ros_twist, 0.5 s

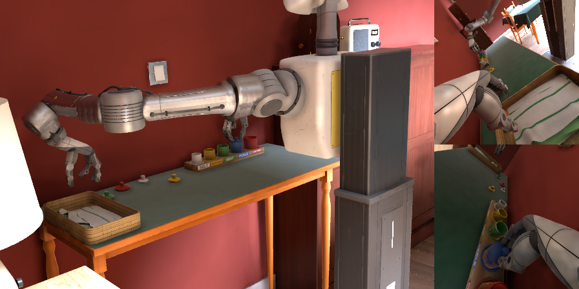R 678 -211 91, 9 -3 -100, 34 94 0, 28, tips 15 28 134, 25 73 135, 7 73 135, -11 43 71. L 538 570 126, 0 0 -100, 0 100 0, 64, tips 12 -11 136, 26 -93 138, 6 -88 137, -12 -57 120. Base. Camera -876 1260 596, 73 -64 -24, -67 -74 -4

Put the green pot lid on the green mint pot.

right_twist: {linear: {x: 0.000, y: 0.000, z: 0.000}, angular: {x: 0.00, y: 0.00, z: 0.00}}
right_gripper: {position: 0.028}
right_thumb: {thumb_x: 0.000, thumb_y: 0.000, thumb_z: 0.000}
right_index: {index_x: 0.000, index_y: 0.000, index_z: 0.000}
right_middle: {middle_x: 0.000, middle_y: 0.000, middle_z: 0.000}
right_ring: {ring_x: 0.000, ring_y: 0.000, ring_z: 0.000}
left_twist: {linear: {x: 0.000, y: 0.000, z: 0.000}, angular: {x: 0.00, y: 0.00, z: 0.00}}
left_gripper: {position: 0.103}
left_thumb: {thumb_x: -0.001, thumb_y: 0.016, thumb_z: -0.004}
left_index: {index_x: 0.001, index_y: -0.020, index_z: -0.005}
left_middle: {middle_x: 0.000, middle_y: -0.024, middle_z: -0.004}
left_ring: {ring_x: 0.001, ring_y: 0.001, ring_z: -0.061}
cmd_vel: {linear: {x: 0.000, y: 0.000}, angular: {z: 0.000}}
